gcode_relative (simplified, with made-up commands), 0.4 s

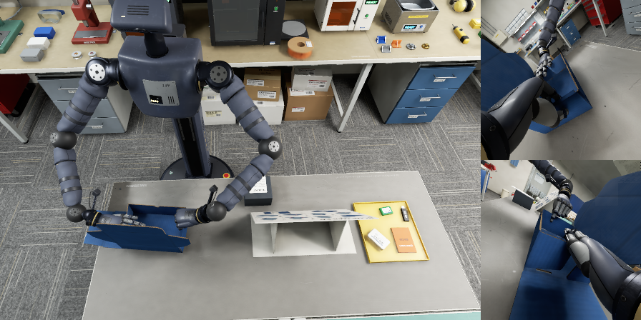R 522 -125 11, -2 52 -85, 24 83 50, 27, tips 47 106 74, 27 144 96, 4 153 102, -18 145 97, -39 122 86. L 501 98 60, 0 -24 -97, 0 97 -24, 0, tips 16 -35 123, 17 -53 125, 7 -44 64, -10 -42 57, -22 -41 51. Base. Camera 934 360 1186, -56 -4 -83, -7 100 0

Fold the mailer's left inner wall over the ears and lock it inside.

T1 G91 G1 X0.5 Y-0.1 Z0.1 A0.0 B0.0 C0.2 S29.9
T1 M100 (thumb) 0.4 0.7 0.4
T1 M100 (little) -0.7 1.1 -0.7
T2 G91 G1 X0.1 Y0.3 Z-17.8 A-0.9 B0.1 C-0.2 S0.0
T2 M100 (ring) -0.1 -1.0 -1.0
T2 M100 (little) -0.3 -1.0 -0.8
